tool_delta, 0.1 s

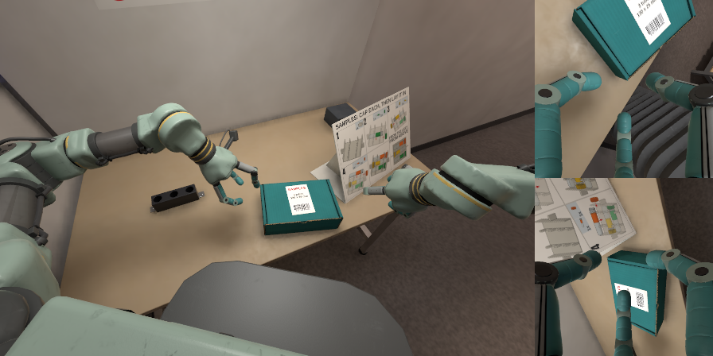R 299 436 321, 7 82 57, -51 52 -69, 55, tips 0 -36 147, 31 18 147, -30 17 146. L -63 465 354, 50 86 2, 86 -50 2, 55, tips 0 35 147, 31 -18 146, -31 -18 147. Base. Camera 665, 0 76 64, 100 0 0

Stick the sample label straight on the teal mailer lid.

R500500500500500500499t500500500i500500500m500500500 L499490488500499500501t500500500i500500500m500500500 B500500500
